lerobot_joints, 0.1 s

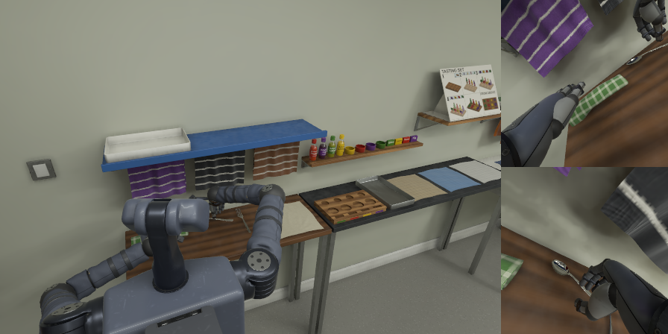R joints 99 35 -120 73 64 -47 70, 721 -274 929, 7 -1 -100, 96 -26 7, 24, tips 15 27 124, 21 66 125, 4 66 125, -13 67 122, -27 69 109. L joints 60 21 -75 105 8 -84 74, 592 12 926, 34 0 -94, -94 3 -34, 30, tips 56 -104 74, 27 -143 97, 4 -153 102, -18 -145 97, -40 -123 85. Torso joints 683. Base. Camera -493 20 1816, 83 -33 -45, -38 -93 -1
{"right_j1.pos": 99.4, "right_j2.pos": 35.3, "right_j3.pos": -119.6, "right_j4.pos": 72.8, "right_j5.pos": 64.4, "right_j6.pos": -47.2, "right_j7.pos": 70.2, "right_grip.pos": 25, "right_thumb_x.pos": 14.9, "right_thumb_y.pos": 27.2, "right_thumb_z.pos": 124.1, "right_index_x.pos": 21.4, "right_index_y.pos": 66.0, "right_index_z.pos": 124.9, "right_middle_x.pos": 3.8, "right_middle_y.pos": 66.3, "right_middle_z.pos": 125.1, "right_ring_x.pos": -12.6, "right_ring_y.pos": 66.6, "right_ring_z.pos": 121.7, "right_little_x.pos": -27.3, "right_little_y.pos": 68.7, "right_little_z.pos": 109.2, "left_j1.pos": 59.7, "left_j2.pos": 21.0, "left_j3.pos": -74.7, "left_j4.pos": 105.0, "left_j5.pos": 8.2, "left_j6.pos": -84.5, "left_j7.pos": 73.6, "left_grip.pos": 31, "left_thumb_x.pos": 55.8, "left_thumb_y.pos": -103.7, "left_thumb_z.pos": 74.4, "left_index_x.pos": 27.3, "left_index_y.pos": -143.5, "left_index_z.pos": 96.8, "left_middle_x.pos": 4.0, "left_middle_y.pos": -153.0, "left_middle_z.pos": 101.9, "left_ring_x.pos": -17.5, "left_ring_y.pos": -144.5, "left_ring_z.pos": 97.2, "left_little_x.pos": -40.0, "left_little_y.pos": -122.9, "left_little_z.pos": 85.2, "t1.pos": 682.8, "forward.pos": 0.0, "left.pos": 0.0, "turn_left.pos": 0.0}

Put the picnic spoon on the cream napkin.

{"right_j1.pos": 94.7, "right_j2.pos": 28.2, "right_j3.pos": -117.3, "right_j4.pos": 58.0, "right_j5.pos": 70.0, "right_j6.pos": -47.6, "right_j7.pos": 64.9, "right_grip.pos": 25, "right_thumb_x.pos": 14.6, "right_thumb_y.pos": 27.1, "right_thumb_z.pos": 124.1, "right_index_x.pos": 21.3, "right_index_y.pos": 66.5, "right_index_z.pos": 124.7, "right_middle_x.pos": 3.8, "right_middle_y.pos": 66.4, "right_middle_z.pos": 124.7, "right_ring_x.pos": -12.6, "right_ring_y.pos": 67.6, "right_ring_z.pos": 121.7, "right_little_x.pos": -27.3, "right_little_y.pos": 68.9, "right_little_z.pos": 109.2, "left_j1.pos": 59.6, "left_j2.pos": 21.1, "left_j3.pos": -74.6, "left_j4.pos": 105.0, "left_j5.pos": 8.2, "left_j6.pos": -84.4, "left_j7.pos": 73.6, "left_grip.pos": 31, "left_thumb_x.pos": 55.9, "left_thumb_y.pos": -103.6, "left_thumb_z.pos": 74.4, "left_index_x.pos": 27.3, "left_index_y.pos": -142.8, "left_index_z.pos": 97.6, "left_middle_x.pos": 4.0, "left_middle_y.pos": -152.9, "left_middle_z.pos": 102.0, "left_ring_x.pos": -17.4, "left_ring_y.pos": -144.6, "left_ring_z.pos": 97.5, "left_little_x.pos": -40.2, "left_little_y.pos": -122.3, "left_little_z.pos": 85.5, "t1.pos": 682.7, "forward.pos": 0.0, "left.pos": 0.0, "turn_left.pos": 0.0}
